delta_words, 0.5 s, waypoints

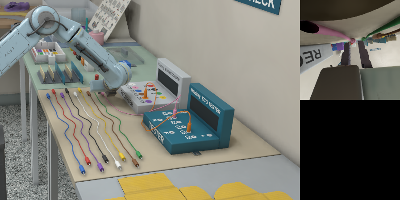R -131 637 1678, -28 62 74, -93 0 -36, 19. Base. Camera 659, 3 37 93, 100 -8 0

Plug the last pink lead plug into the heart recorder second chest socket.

R left 4 down 8 away 9 B500500500
